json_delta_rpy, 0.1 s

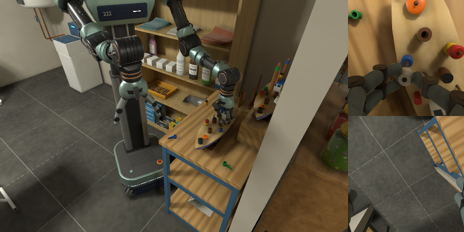R 615 -88 350, 0 0 -100, 0 100 0, 126, tips 0 -75 146, 12 74 147, -12 74 147. L 554 338 151, 4 1 -100, -98 -17 -4, 12, tips 0 16 145, 12 -13 146, -12 -14 146. Base. Camera 1173 -185 785, -73 30 -62, 39 92 0

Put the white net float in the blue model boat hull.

{"left": {"position": {"x": 0.1, "y": -0.4, "z": -3.7}, "rotation": {"roll": -0.5, "pitch": -0.2, "yaw": 0.1}, "grip": 0.00}}
